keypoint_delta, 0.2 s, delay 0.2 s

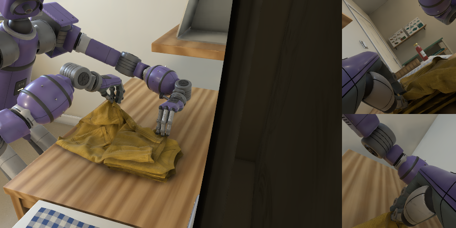R -196 460 924, 14 94 32, 57 -34 75, 0, tips 15 39 125, 22 49 125, 5 48 126, -12 47 122. L -20 532 822, -22 73 -64, 24 68 69, 0, tips 15 -37 125, 22 -52 126, 4 -51 127, -13 -47 121. Base. Camera 592, 2 49 87, 100 -3 0

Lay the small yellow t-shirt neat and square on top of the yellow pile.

R502505509t505539479i496478488m499487492r500500500 L502500503t506458477i496526487m502515492r500500500
